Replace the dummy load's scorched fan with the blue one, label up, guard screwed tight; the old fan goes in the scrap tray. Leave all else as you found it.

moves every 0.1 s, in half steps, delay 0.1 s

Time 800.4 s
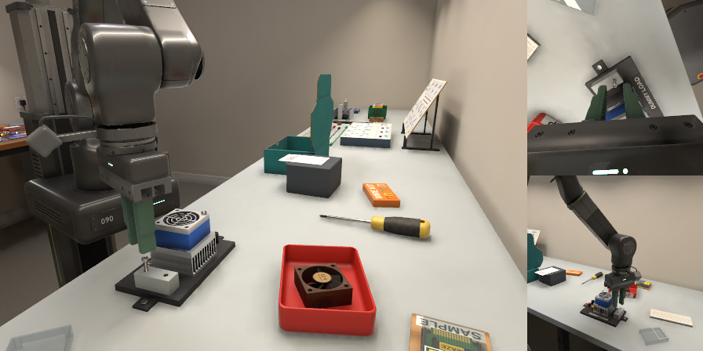C517 R460558353501600501432500574022e439426407

hold
hold
R501504501499500501494
R501510501
R501514501
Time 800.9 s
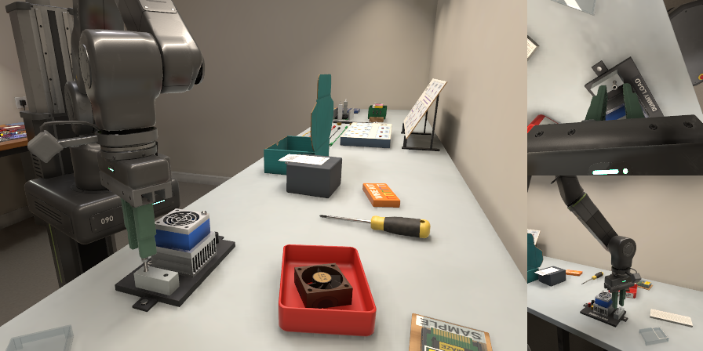C517 R460559353500600500432500574022e440427406

R501514501
R500512503
R499508501
hold
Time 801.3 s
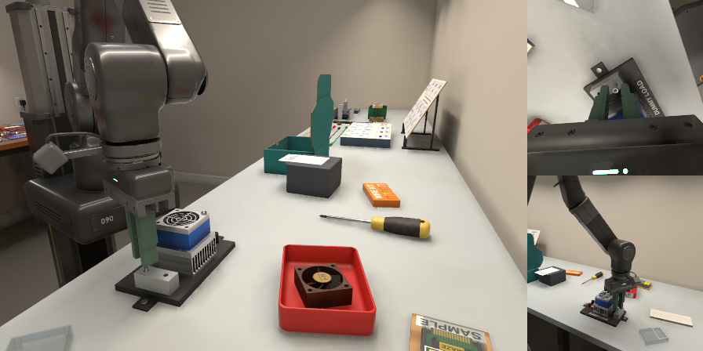C517 R461563353500600500432500574016e442429404

hold
R500498503499500501484
hold
hold
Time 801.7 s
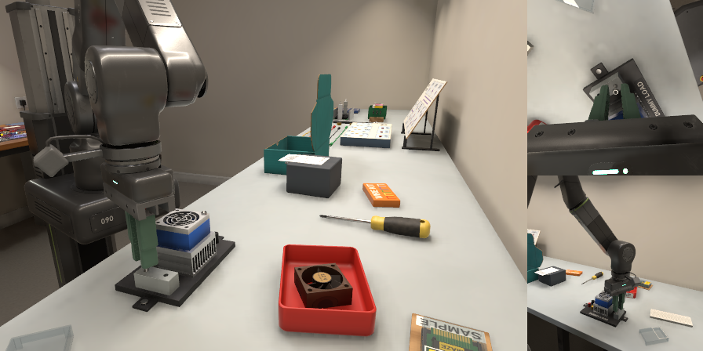C517 R461563353499600500432500574016e442429403

hold
hold
hold
hold
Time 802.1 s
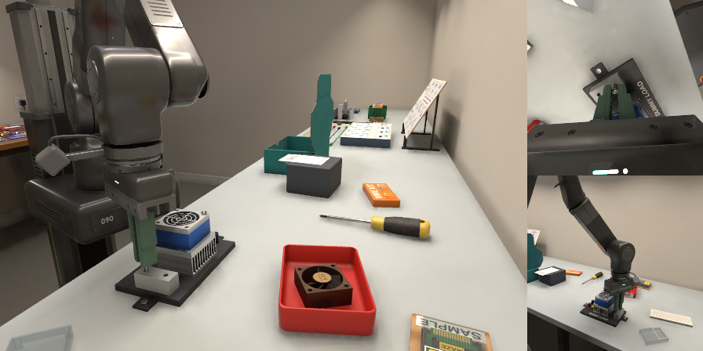C517 R461563353499600500432500574008e442429404

hold
R499488501
R499474501500496500500
R499456501500482500500
R499444501500466500500
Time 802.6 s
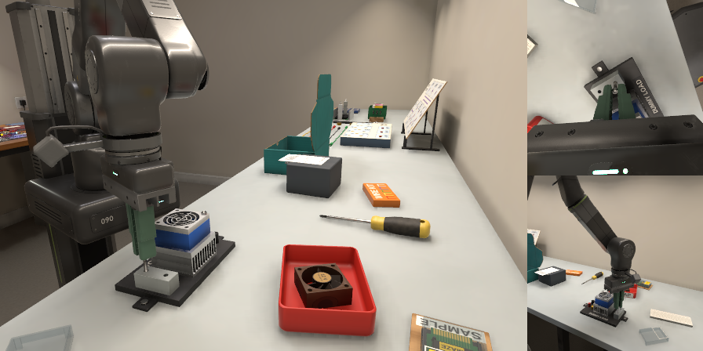C517 R461559353499600500430499572008e441428405

R499436501500442500500
R499436504501420499500
R500444508501410499500
R502452515500408500500
